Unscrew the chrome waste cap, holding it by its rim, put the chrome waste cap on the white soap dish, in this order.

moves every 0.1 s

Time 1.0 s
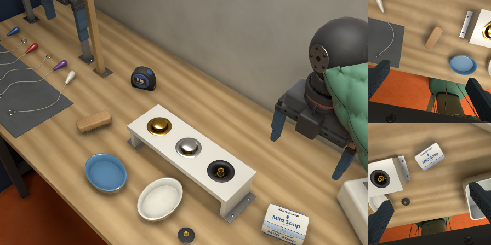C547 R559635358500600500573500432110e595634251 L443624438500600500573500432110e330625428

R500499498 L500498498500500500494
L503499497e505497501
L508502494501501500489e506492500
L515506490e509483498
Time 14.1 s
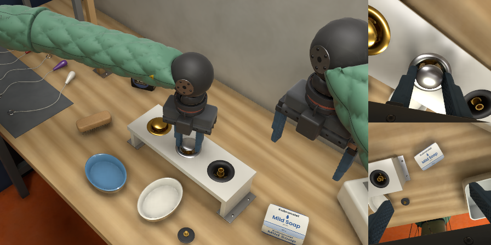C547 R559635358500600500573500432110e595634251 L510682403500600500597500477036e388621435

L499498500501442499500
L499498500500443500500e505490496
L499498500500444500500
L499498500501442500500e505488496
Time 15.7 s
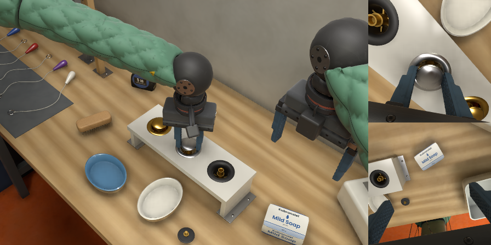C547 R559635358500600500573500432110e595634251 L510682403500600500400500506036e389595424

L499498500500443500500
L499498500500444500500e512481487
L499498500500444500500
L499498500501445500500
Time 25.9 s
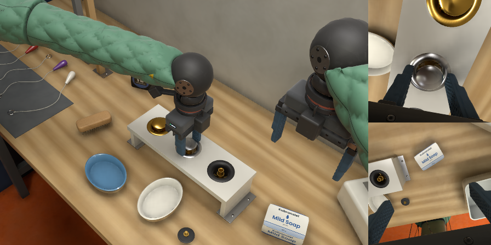C547 R559635358500600500573500432110e595634251 L510682403500600501571500571047e388613432

L499499499500555500500e505516505
L499499499500557500500
L499498499500557500500
L499499499500556501500e507515504
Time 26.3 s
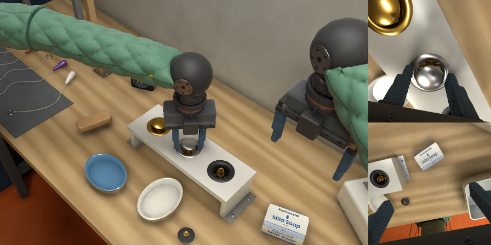C547 R559635358500600500573500432110e595634251 L510682403500600500600500496047e388619435

L499499499500556501500
L500499499500557500500
L500499500500554500500e507514503
L499499500500543500500
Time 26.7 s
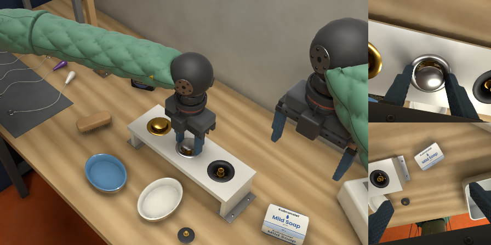C547 R559635358500600500573500432110e595634251 L510682403500600500567500426047e388624436

L499498499500528500500
L499499499500513500500
L499498499
hold
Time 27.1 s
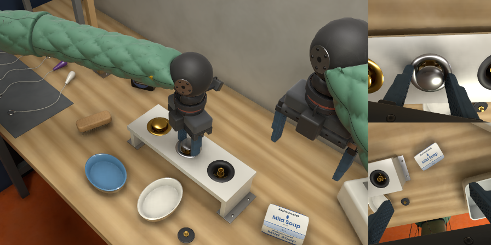C547 R559635358500600500573500432110e595634251 L510682403500600500553500415047e388625436

L499498499500500500484
hold
hold
hold
L499499500500498500500
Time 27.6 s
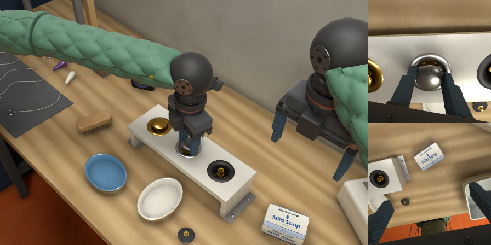C547 R559635358500600500573500432110e595634251 L510682403500600500553500415036e388625436

L499498500500492500494
L499498500500482500500
L499498500500465500500e505494498
L499498500500451500500
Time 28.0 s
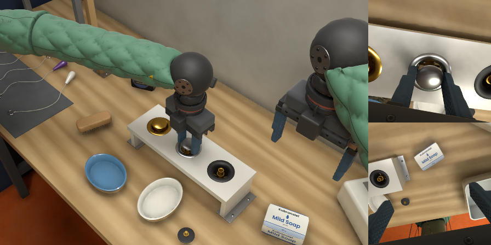C547 R559635358500600500573500432110e595634251 L510682403500600500574500433036e388624436

L499498500501445500500e504491497
L499498500501443500500
L499498500500442500500e505489496
L499498500500442500500
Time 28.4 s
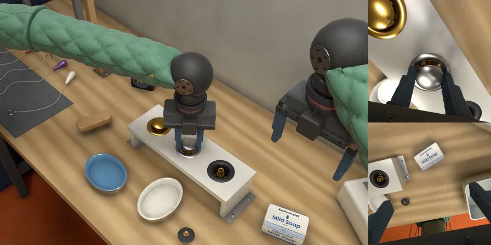C547 R559635358500600500573500432110e595634251 L510682403500600500600500507036e388619434

L499498500501443500500e505489496
L499498500501442500500
L499498500500443500500e505488495
L499498500500443500500
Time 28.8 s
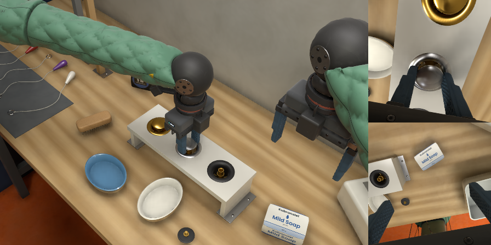C547 R559635358500600500573500432110e595634251 L510682403500600500561500579036e388613432

L499498500501444500500
L499498500501442500500e506488495
L499498500500443500500
L499498500501444500500e507485493
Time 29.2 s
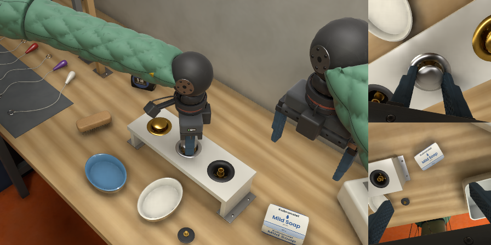C547 R559635358500600500573500432110e595634251 L510682403500600500483500599036e388607430

L499498500501444500500
L499498500501443500500e508484492
L499498500500443500500
L499498500500444500500e509484491
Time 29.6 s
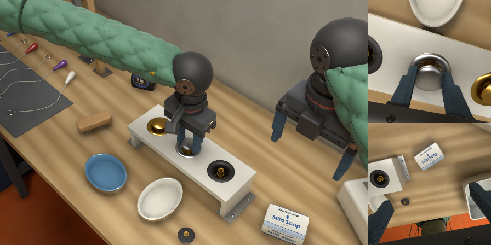C547 R559635358500600500573500432110e595634251 L510682403500600500416500555036e388600427

L499499500501443500500
L499499500501444500500
L499499500500443500500e510482488
L499499500500443500500
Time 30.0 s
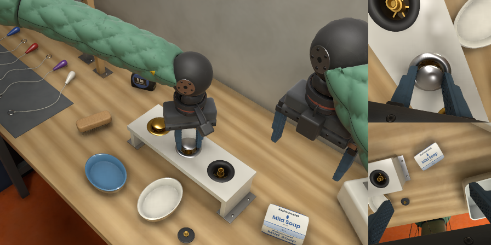C547 R559635358500600500573500432110e595634251 L510682403500600500403500475036e389591422

L499499500501444500500
L499498500500447500500
L499497500500458500500e512486489
L499496500500473500500
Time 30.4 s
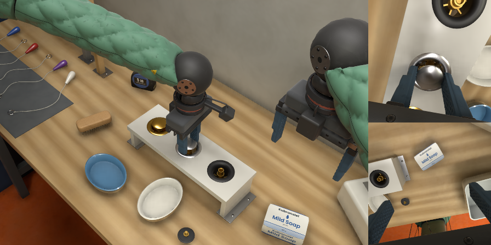C547 R559635358500600500573500432110e595634251 L510682403500600500445500416036e391583416

L499496500500486500500
hold
hold
L499497500501501500511
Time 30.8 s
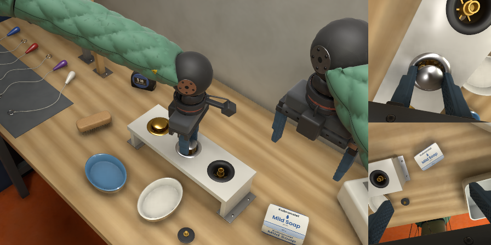C547 R559635358500600500573500432110e595634251 L510682403500600500456500410036e392581415

L499498500501502500500
L499499500500509500500
L499500499500519500500
L500499499500534500500
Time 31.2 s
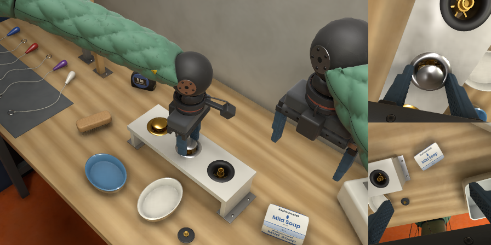C547 R559635358500600500573500432110e595634251 L510682403500600500445500417047e391583416

L499499499500548500500e503524515
L499499500500555500500
L499499499500557500500
L499499500500557500500e503526514
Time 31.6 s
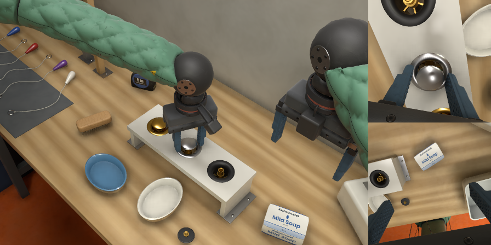C547 R559635358500600500573500432110e595634251 L510682403500600500403500476047e389592422

L499499499500557500500
L499498499500557500500
L499499499500556500500e504522511
L499499500500557500500
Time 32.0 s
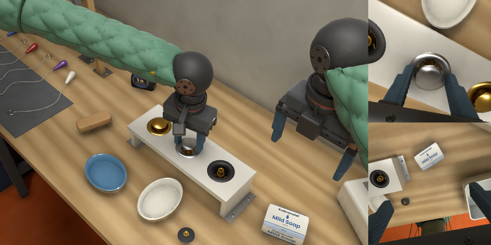C547 R559635358500600500573500432110e595634251 L510682403500600500418500557047e388600427

L499498499500556500500
L499499500500556500500e505521509
L499499499500556500500
L499499499500556500500e506518507
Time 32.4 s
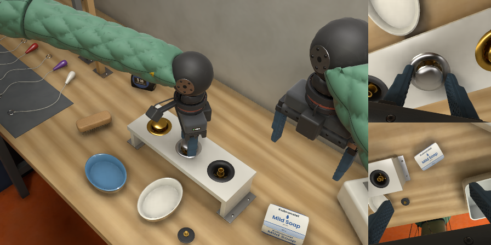C547 R559635358500600500573500432110e595634251 L510682403500600500486500599047e388607430

L499499499500556500500
L500498499500557500500e505518506
L499499499500557500500
L499498500500556500500e506516505
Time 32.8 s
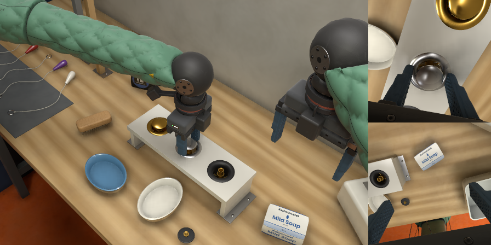C547 R559635358500600500573500432110e595634251 L510682403500600500563500578047e388614433

L499499500500557500500
L499499499500556500500
L499499499500557500500e506516504
L500499499500556500500
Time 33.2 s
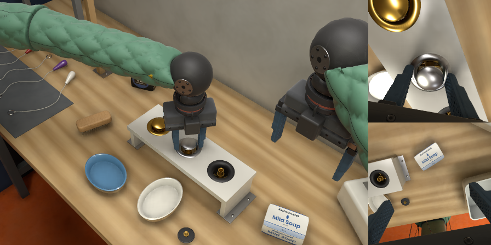C547 R559635358500600500573500432110e595634251 L510682403500600500600500506047e388619435

L500498499500556500500e506515504
L499499499500557501500
L499498499500555500500e506513503
L499499499500541500500
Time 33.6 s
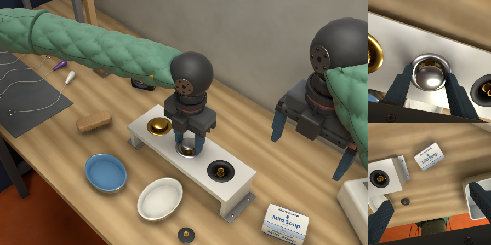C547 R559635358500600500573500432110e595634251 L510682403500600500573500431047e388624436

L499498499500527500500
L500499499500513500500
L500499499500505500500
hold
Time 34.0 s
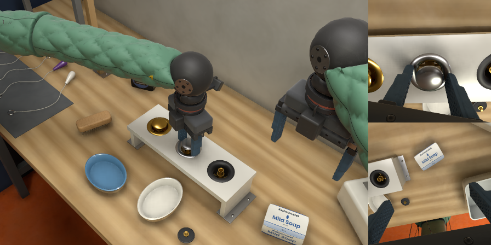C547 R559635358500600500573500432110e595634251 L510682403500600500553500415047e388626436

L499498500500500500484
hold
hold
hold
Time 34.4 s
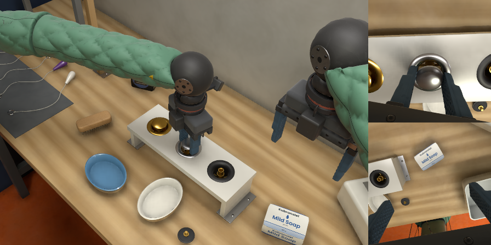C547 R559635358500600500573500432110e595634251 L510682403500600500553500415036e388626436

L499499499500498500500
L499498499500491500495
L499498500500482500500e505498499
L499498500500466500500
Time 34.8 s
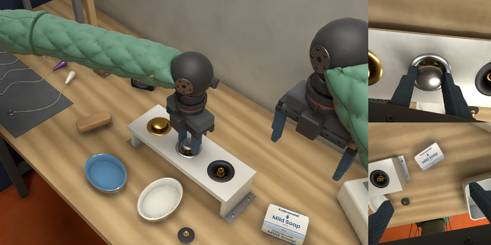C547 R559635358500600500573500432110e595634251 L510682403500600500568500427036e388625436

L499498500501452500500e505491497
L499498500501445500500
L499498499500444500500e504491497
L499498499500443500500
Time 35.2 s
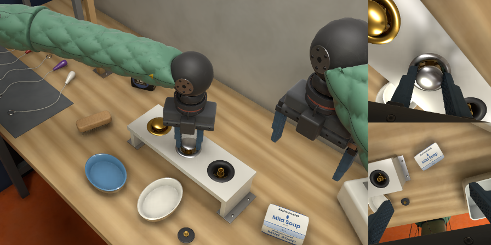C547 R559635358500600500573500432110e595634251 L510682403500600500600500497036e388620435

L499498499501442500500e505489496
L499498499501443500500
L499498499500443500500e505490496
L499498500500444499500
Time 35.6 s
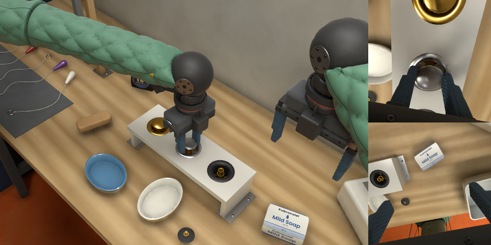C547 R559635358500600500573500432110e595634251 L510682403500600500569500573036e388615433

L499498500500443499500e505489495
L500498500500444500500
L500498500501444500500
L500498500501443500500e507487494
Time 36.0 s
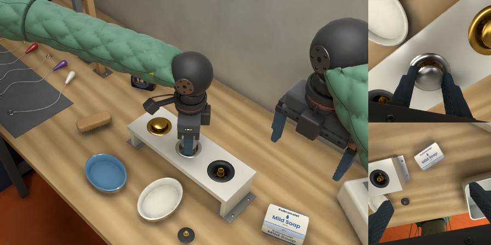C547 R559635358500600500573500432110e595634251 L510682403500600500494500600036e388609431

L500498500501443500500
L500498500501443500500e507485493
L500498500501443500500
L500498500501444500500e507484492
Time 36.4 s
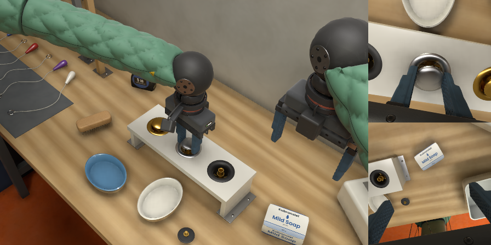C547 R559635358500600500573500432110e595634251 L510682403500600500423500564036e388602428

L500498500501443500500
L499498500501442500500e508482490
L499498500501444500500
L499498500501444500500
